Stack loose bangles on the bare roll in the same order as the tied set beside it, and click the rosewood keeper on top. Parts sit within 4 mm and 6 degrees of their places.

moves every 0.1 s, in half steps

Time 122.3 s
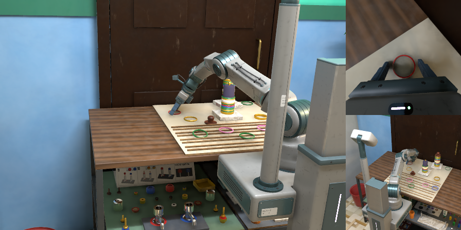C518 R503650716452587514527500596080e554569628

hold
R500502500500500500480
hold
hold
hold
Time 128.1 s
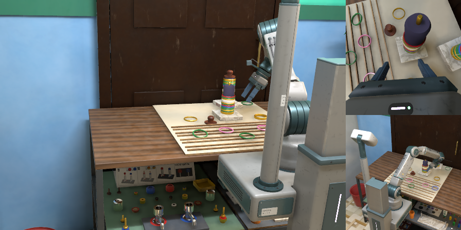C518 R592626696450586496493500600080e595536623

R597520433
R595520431
R595520431
R593524431e534490490
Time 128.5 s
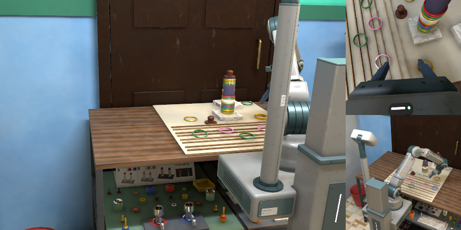C518 R612630682450586496493500600080e603532619

R593526433e534496494
R583528441
R569528451
R544524469
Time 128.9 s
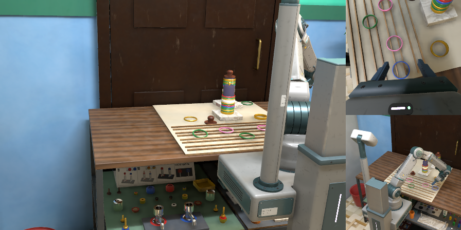C518 R629635670450586496493500600080e611532619

R521516485
R507510497
R502510500
hold
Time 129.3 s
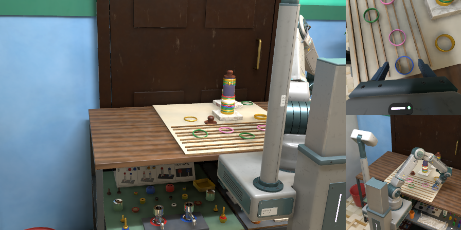C518 R632638668450586496492500600080e612533620

hold
R500500500
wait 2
R498514500
R498528502
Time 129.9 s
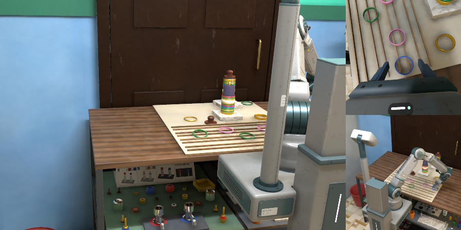C518 R631639668450586496492500600080e612533620

R498540502
R498538500
R498532500
R500522500
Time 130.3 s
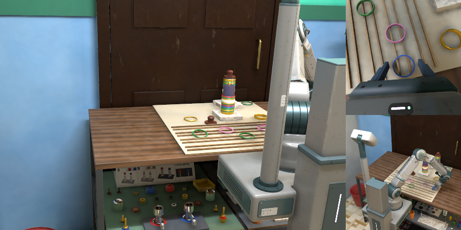C518 R631647668450586496492500600080e614537624

R500512500
hold
hold
hold
R500500500500500500480
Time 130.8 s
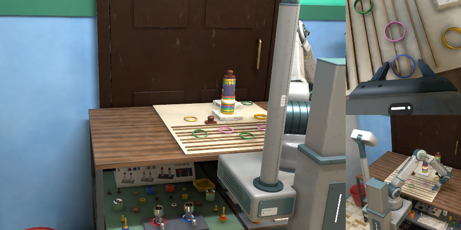C518 R631648668450586496492500600080e614538624

hold
hold
hold
R500490500
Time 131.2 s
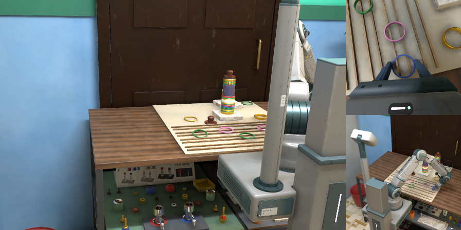C518 R631648668450586496492500600065e614538624

R500474500500500500492
R489450506
R471428517
R453420528
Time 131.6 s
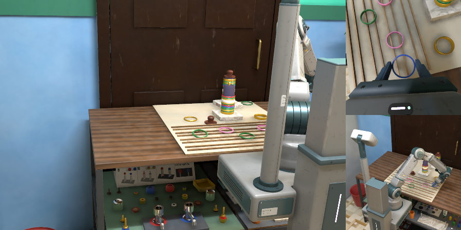C518 R627637670450587496493500600065e611533620

R439422536
R430428541
R424432544
R421436545
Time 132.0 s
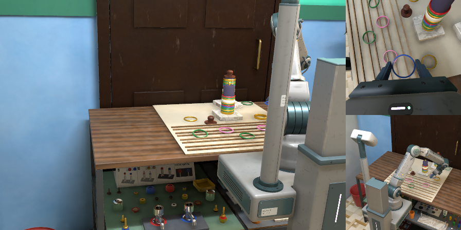C518 R613622679450587496492500600065e604528615

R419440549e459494491
R419446549
R416448551
R416450551
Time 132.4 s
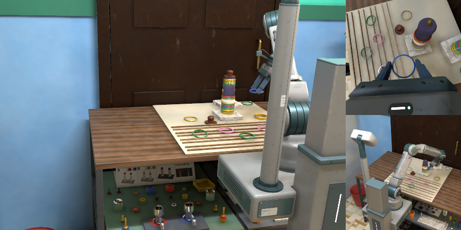C518 R596611689450587496492501600065e596528615

R414454550
R412460552
R410466554
R416476551
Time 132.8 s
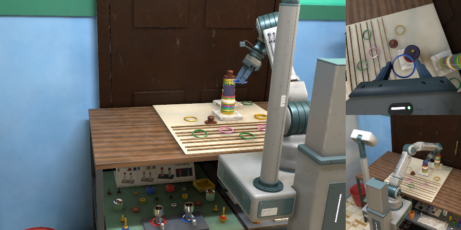C518 R577603700450587496492501600065e591531618

R428488542
R450498530
R473504518
R488508508
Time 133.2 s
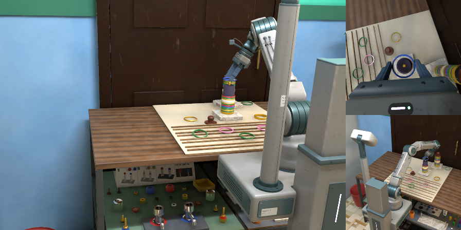C518 R568603706450587496492500600065e587536621

R498514502
R500518500
R502518498
R502514498
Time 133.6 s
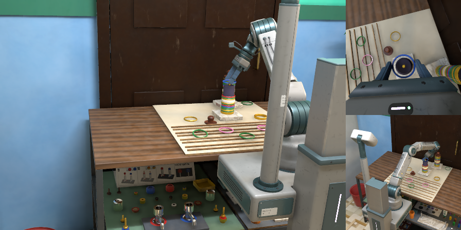C518 R568606706450586496492500600065e587537622

R502508500
hold
hold
R500500500
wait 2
R500506500
